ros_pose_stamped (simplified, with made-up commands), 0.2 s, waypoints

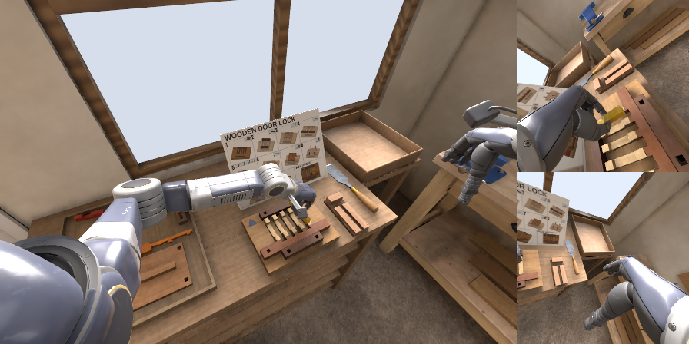R 531 -240 409, 0 0 -100, 100 0 0, 96, tips 15 -12 123, 21 106 124, 4 106 125, -13 107 122, -28 104 102. L 568 38 106, 3 -1 -100, -76 65 -3, 4, tips 15 -33 124, 16 -60 125, 7 -45 63, -10 -43 56, -22 -42 51. Base. Head 20 45. Camera 112 26 729, 66 24 -71, 34 -94 0
right_pose: {position: {x: 0.5307, y: -0.2404, z: 0.4085}, orientation: {x: -0.707, y: -0.707, z: 0.001, w: 0.000}}
right_gripper: {position: 0.0960}
right_thumb: {thumb_x: 0.0150, thumb_y: -0.0120, thumb_z: 0.1231}
right_index: {index_x: 0.0211, index_y: 0.1056, index_z: 0.1242}
right_middle: {middle_x: 0.0040, middle_y: 0.1063, middle_z: 0.1253}
right_ring: {ring_x: -0.0125, ring_y: 0.1067, ring_z: 0.1216}
right_little: {little_x: -0.0281, little_y: 0.1044, little_z: 0.1022}
left_pose: {position: {x: 0.5684, y: 0.0379, z: 0.1058}, orientation: {x: -0.416, y: 0.909, z: -0.012, w: 0.014}}
left_gripper: {position: 0.0039}
left_thumb: {thumb_x: 0.0151, thumb_y: -0.0335, thumb_z: 0.1242}
left_index: {index_x: 0.0156, index_y: -0.0598, index_z: 0.1253}
left_middle: {middle_x: 0.0068, middle_y: -0.0450, middle_z: 0.0629}
left_ring: {ring_x: -0.0100, ring_y: -0.0432, ring_z: 0.0558}
left_little: {little_x: -0.0218, little_y: -0.0420, little_z: 0.0506}
base: {forward: 0.0000, left: 0.0000, turn_left: 0.000}
head: {pan: 0.342, tilt: 0.788}

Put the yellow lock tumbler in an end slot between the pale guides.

right_pose: {position: {x: 0.5305, y: -0.2405, z: 0.4084}, orientation: {x: -0.707, y: -0.707, z: 0.000, w: 0.001}}
right_thumb: {thumb_x: 0.0149, thumb_y: -0.0120, thumb_z: 0.1231}
left_pose: {position: {x: 0.5743, y: 0.0269, z: 0.0840}, orientation: {x: -0.388, y: 0.921, z: -0.016, w: 0.013}}
left_gripper: {position: 0.0000}
left_thumb: {thumb_x: 0.0159, thumb_y: -0.0418, thumb_z: 0.1219}
left_index: {index_x: 0.0171, index_y: -0.0520, index_z: 0.1229}
left_ring: {ring_x: -0.0101, ring_y: -0.0434, ring_z: 0.0557}
left_little: {little_x: -0.0214, little_y: -0.0420, little_z: 0.0505}
base: {forward: -0.0001, left: 0.0001, turn_left: 0.000}
